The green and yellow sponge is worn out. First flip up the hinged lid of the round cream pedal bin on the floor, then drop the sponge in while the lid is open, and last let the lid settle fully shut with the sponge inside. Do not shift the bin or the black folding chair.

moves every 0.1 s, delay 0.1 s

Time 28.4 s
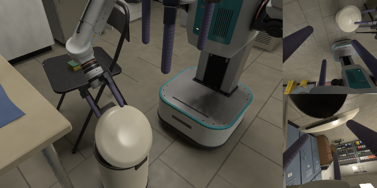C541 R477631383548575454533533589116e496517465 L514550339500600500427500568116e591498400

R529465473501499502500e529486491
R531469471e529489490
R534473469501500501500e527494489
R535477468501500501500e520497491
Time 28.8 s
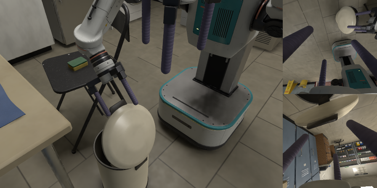C541 R489619372547576456531532589116e506511462 L514550339500600500427500568116e591498400

R536481467501500501500e509500495
R534485467501500501500e504503495
R528490473e501506494
R522494480500500501500e501506494
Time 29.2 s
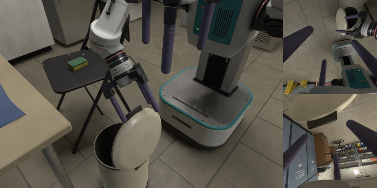C541 R505612356545579458531530590116e514511459 L514550339500600500427500568116e591498400

R512496489
hold
hold
hold
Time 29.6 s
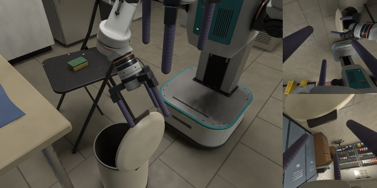C541 R508611353545579458530531590116e514511458 L514550339500600500427500568116e591498400

hold
hold
R499500502 L501498502
hold
hold
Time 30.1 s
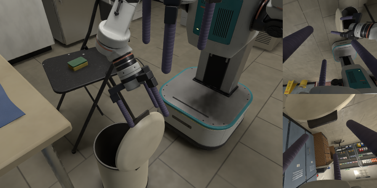C541 R508611353545579458530531590116e514511459 L515549339500600500427500568116e591497401

hold
R490498515502502501500
R479497531504503502500
R472495540504504503500
